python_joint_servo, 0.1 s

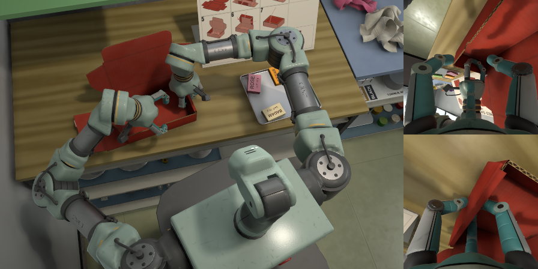R joints 88 25 -96 95 -126 104 138, 506 -103 27, -1 -5 -100, 17 98 -5, 4, tips 0 -13 142, 6 7 141, -5 7 141. L joints 61 25 -47 121 -147 120 94, 449 20 126, 16 -49 -86, 61 74 -30, 70, tips 0 43 146, 37 -21 147, -37 -21 146. Torso joints 337. Base. Camera -37 176 1116, 34 -22 -91, -47 -88 4
right.servo_j([1.531, 0.434, -1.677, 1.664, -2.197, 1.811, 2.414])
right.gripper.move(0.004)
right.move_thumb(0.000, -0.013, 0.142)
right.move_index(0.006, 0.007, 0.141)
right.move_middle(-0.005, 0.007, 0.141)
left.servo_j([1.057, 0.438, -0.820, 2.117, -2.574, 2.092, 1.636])
left.gripper.move(0.070)
left.move_thumb(0.000, 0.043, 0.146)
left.move_index(0.037, -0.021, 0.147)
left.move_middle(-0.037, -0.021, 0.146)
torso.move(0.337)
base.move(0.000, 0.000, 0.000)

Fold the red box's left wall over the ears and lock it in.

right.servo_j([1.539, 0.558, -1.691, 1.732, -2.194, 1.795, 2.357])
right.gripper.move(0.012)
right.move_thumb(0.000, 0.007, 0.131)
right.move_index(-0.015, -0.009, 0.122)
right.move_middle(0.015, -0.009, 0.122)
left.servo_j([1.176, 0.391, -0.956, 2.016, -2.561, 2.163, 1.788])
left.move_index(0.038, -0.022, 0.147)
left.move_middle(-0.037, -0.020, 0.147)
